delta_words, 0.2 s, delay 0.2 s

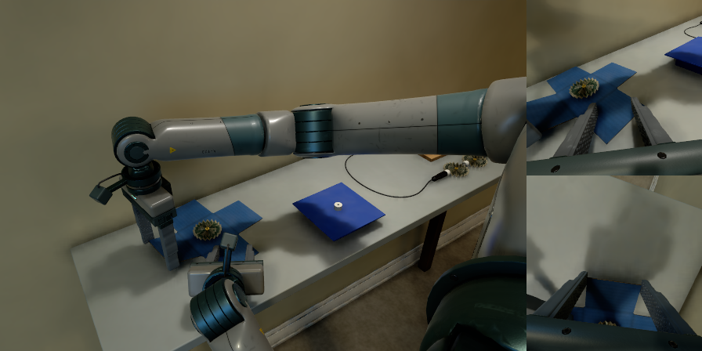R -236 609 615, -1 100 0, -66 -1 75, 92. L -84 622 615, -1 45 89, 100 0 1, 58. Base. Camera 640, -2 57 82, 100 3 0

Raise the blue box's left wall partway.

R right 24 up 34 away 22 tipnear 5 tipleft 5 close 4 L down 8 near 1 tipnear 1 B500500500
